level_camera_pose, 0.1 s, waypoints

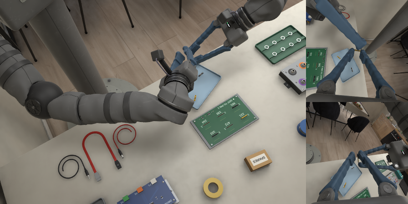R 38 647 486, 16 42 89, 74 -64 18, 12. L 71 668 496, -75 64 -18, -29 -8 95, 19. Camera 811, -8 89 45, 100 9 0
R510662371516542589574436518012 L518667374425564482471492595019

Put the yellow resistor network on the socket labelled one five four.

R510662372516543589575436517012 L518667374425564482470492595009
